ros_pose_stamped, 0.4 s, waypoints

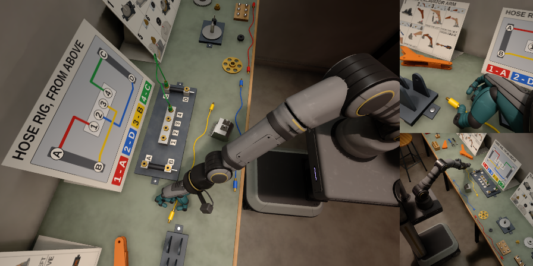R 613 255 849, 5 54 -84, 99 -11 -1, 16, tips 14 20 90, 14 60 91, 6 37 63. Base. Camera 538 267 1476, 2 -38 -92, -100 -9 1
pose: {position: {x: 0.6134, y: 0.2548, z: 0.8486}, orientation: {x: -0.714, y: -0.640, z: -0.209, w: 0.191}}
gripper: {position: 0.0161}
thumb: {thumb_x: 0.0140, thumb_y: 0.0195, thumb_z: 0.0903}
index: {index_x: 0.0143, index_y: 0.0597, index_z: 0.0915}
middle: {middle_x: 0.0055, middle_y: 0.0367, middle_z: 0.0627}
base: {forward: 0.0000, left: 0.0000, turn_left: 0.000}

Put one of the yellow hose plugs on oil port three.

pose: {position: {x: 0.6148, y: 0.2738, z: 0.8224}, orientation: {x: -0.714, y: -0.640, z: -0.210, w: 0.190}}
gripper: {position: 0.0166}
thumb: {thumb_x: 0.0138, thumb_y: 0.0188, thumb_z: 0.0902}
index: {index_x: 0.0139, index_y: 0.0596, index_z: 0.0914}
middle: {middle_x: 0.0055, middle_y: 0.0367, middle_z: 0.0628}
